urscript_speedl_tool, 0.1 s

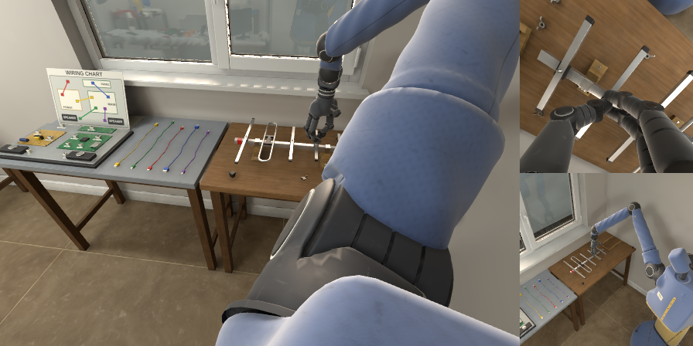R 237 531 857, -1 100 1, -93 0 -38, 0, tips 0 -1 173, 15 5 175, -15 9 177. Base. Head -63 40. Camera 653, 0 64 76, 100 0 0

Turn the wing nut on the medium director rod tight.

speedl(in_tool([0.000, 0.000, 0.000, 0.00, 0.00, 0.63]), a=5)
rq_move(255)
set_thumb([0.000, 0.000, 0.000])
set_index([0.000, 0.000, 0.000])
set_middle([0.000, 0.000, 0.000])
set_base([0.000, 0.000, 0.00])
set_head([0.00, 0.00])
